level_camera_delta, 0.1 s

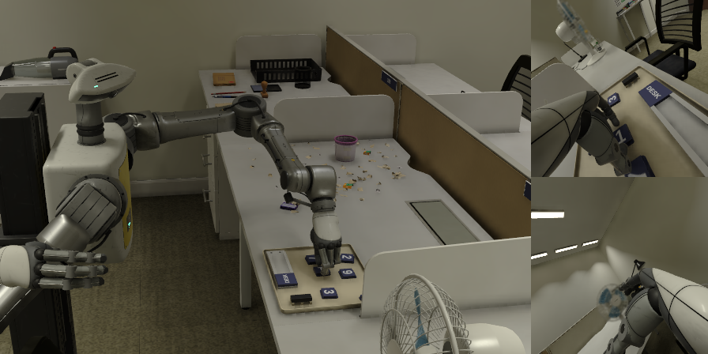R -285 565 1009, 91 18 38, 42 -31 -85, 104, tips 9 -10 133, 25 112 135, 7 113 135, -11 113 131. L 151 906 1570, -1 100 0, -18 0 98, 20, tips 16 -25 122, 17 -76 123, 7 -47 81, -11 -43 72. Base. Camera 920, 0 38 92, 100 -1 0

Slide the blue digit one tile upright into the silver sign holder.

R500500500t500500500i500500500r500500500 L500500500500500500499t500499500i500501500m500499500r500501499 B500500500
